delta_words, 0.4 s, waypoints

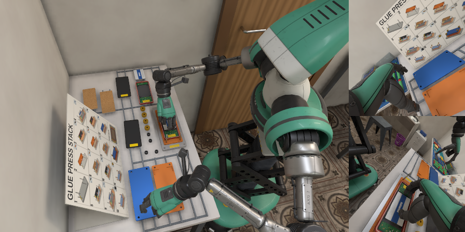R 32 896 674, 0 100 5, 26 5 -97, 44, tips 15 17 124, 24 77 125, 6 76 125, -10 41 66, -22 39 60. L 6 828 272, 0 100 1, 97 0 24, 93, tips 16 7 124, 23 -101 125, 6 -101 125, -10 -40 66, -22 -39 60. Base. Camera 948, 5 78 62, 100 -6 0

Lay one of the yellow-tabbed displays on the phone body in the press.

R down 11 tipaway 0 close 1t500501500i500500500m500500500r500500500l500500500 L right 0t500501500m500500500r500500499l500500500 B500500500
